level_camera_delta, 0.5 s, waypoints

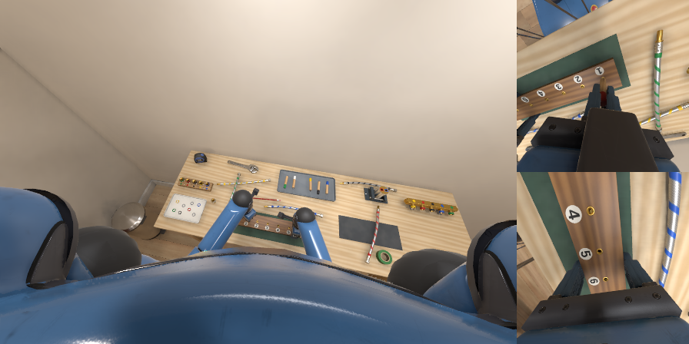R 183 900 189, 0 100 0, 19 0 98, 70. L -59 837 237, 0 100 0, -72 0 69, 13. Base. Camera 920, 0 86 50, 100 0 0

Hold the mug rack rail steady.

R500504500500499500488 L500502500500536500494 B500500500
